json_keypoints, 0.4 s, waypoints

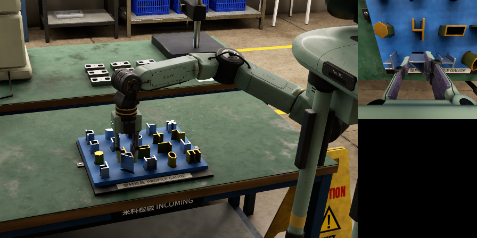R 423 575 66, 0 0 -100, 0 -100 0, 33. Base. Camera -870 901 851, 84 -32 -44, -34 -94 4
{"arm": {"points": [423.1, 574.6, 186.3, 423.2, 601.4, 66.4, 423.4, 548.5, 66.2]}, "base": [0.0, 0.0, 0.000]}

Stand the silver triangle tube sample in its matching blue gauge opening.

{"arm": {"points": [423.2, 574.0, 183.7, 423.3, 596.0, 63.8, 423.5, 552.7, 63.6]}, "base": [-0.1, 0.3, 0.000]}
